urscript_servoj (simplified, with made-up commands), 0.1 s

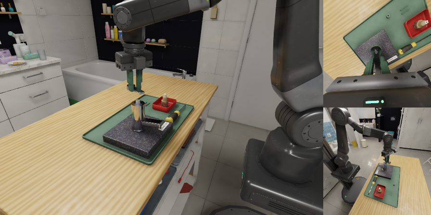R joints -18 31 75 -3 71 -133, 579 88 191, 5 -3 -100, -47 -88 0, 19. Torso joints 424. Base. Camera 240 570 419, 38 -80 -47, -89 -45 3
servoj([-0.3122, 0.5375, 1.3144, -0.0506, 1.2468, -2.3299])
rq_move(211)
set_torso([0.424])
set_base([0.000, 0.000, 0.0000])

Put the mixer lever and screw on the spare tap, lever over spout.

servoj([-0.3389, 0.4829, 1.3912, -0.0055, 1.2516, -2.6676])
rq_move(255)
set_base([0.000, 0.000, -0.0003])
